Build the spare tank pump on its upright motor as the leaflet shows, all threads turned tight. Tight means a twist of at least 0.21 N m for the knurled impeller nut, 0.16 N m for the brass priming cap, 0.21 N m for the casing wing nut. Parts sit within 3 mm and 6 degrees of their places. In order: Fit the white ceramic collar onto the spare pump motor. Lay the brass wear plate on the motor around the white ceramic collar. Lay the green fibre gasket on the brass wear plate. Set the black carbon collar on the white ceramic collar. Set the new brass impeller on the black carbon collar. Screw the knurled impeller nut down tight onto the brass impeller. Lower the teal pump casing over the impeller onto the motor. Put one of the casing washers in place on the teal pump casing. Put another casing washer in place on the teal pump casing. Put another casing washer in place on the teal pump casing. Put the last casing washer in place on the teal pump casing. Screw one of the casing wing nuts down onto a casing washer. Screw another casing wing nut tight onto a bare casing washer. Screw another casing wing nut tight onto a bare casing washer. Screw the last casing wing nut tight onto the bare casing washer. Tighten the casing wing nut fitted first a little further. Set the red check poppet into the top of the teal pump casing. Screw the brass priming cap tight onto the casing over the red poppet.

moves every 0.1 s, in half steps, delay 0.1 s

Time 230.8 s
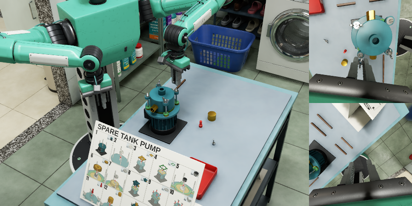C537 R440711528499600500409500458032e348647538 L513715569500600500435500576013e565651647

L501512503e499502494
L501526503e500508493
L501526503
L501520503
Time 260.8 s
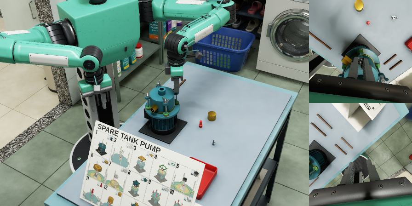C537 R440712528499600500409500458032e348647538 L514724569500600500500500400012e570673644

L499498504500502500520
hold
hold
hold
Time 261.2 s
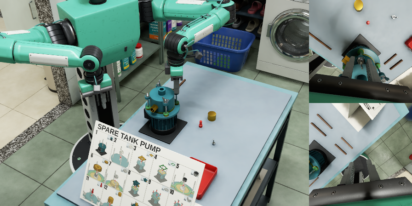C537 R440711528499600500409500458032e348647538 L513724569500600500499500400032e570673644

hold
hold
R475498487 L502474501500498500500e495484497
R450498473 L504448498500494500500e494472498
R444498469 L515438489500478500500e492470497
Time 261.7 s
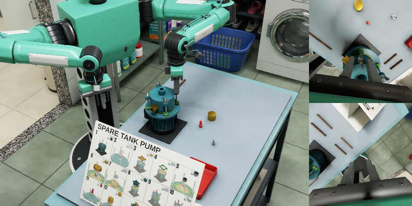C537 R438711527499600500409499458032e346647538 L514722569500600500499500400032e570672644

R455498477 L530450474500458500500e492478494
R477498487 L551480462500436500500e493488493
L565508452500422500500e492500487
L571534447500416500500e492514483
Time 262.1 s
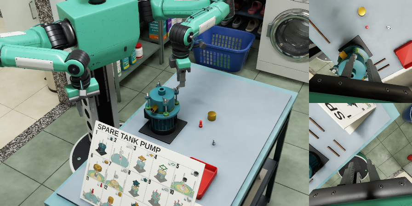C537 R429711522500600500409500458032e338651540 L519713564500600500527500404032e568666643

L569550446498416499500e491522477
R498498503 L565564448498416499500e491530474
L564572449498416499500e489536473
L563584451498420499500e485544465
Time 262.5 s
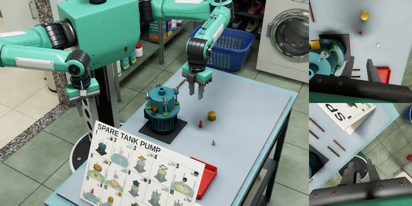C537 R429711522499600500409500458032e338651540 L534722552500600501577501437032e567670639

L559590453498428499500e484550467
L552596460498436499500e482554466
L542596468498446499500e482552470
L530590477498462499500e482548473
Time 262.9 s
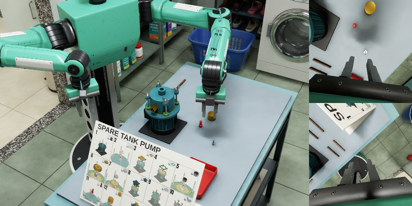C537 R429711522499600500409500458032e338651540 L546741542500600501599500485032e564679633

L519578486498476499500
L511560495500488500500
L503540499500494500500
L499518502
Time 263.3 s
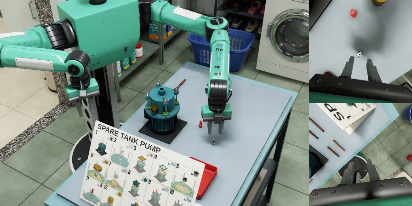C537 R429712522499600500409500458032e338651540 L551758538500600501600500506032e561688630

L501504503
hold
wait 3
R502498504
hold
